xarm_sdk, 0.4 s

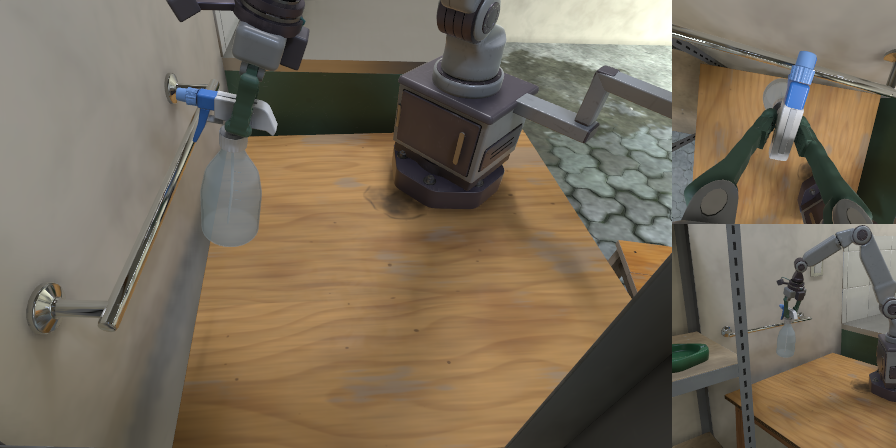R 452 -36 1069, 24 -25 -94, -71 -70 0, 19. Camera 691 369 1353, -49 -50 -71, -72 69 1
arm.set_servo_cartesian([452.2, -36.3, 1069.4, 180.0, -20.1, -45.5])
arm.set_gripper_position(163)

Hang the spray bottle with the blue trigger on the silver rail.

arm.set_servo_cartesian([466.0, -50.4, 1063.8, 179.7, -19.7, -45.3])
arm.set_gripper_position(81)
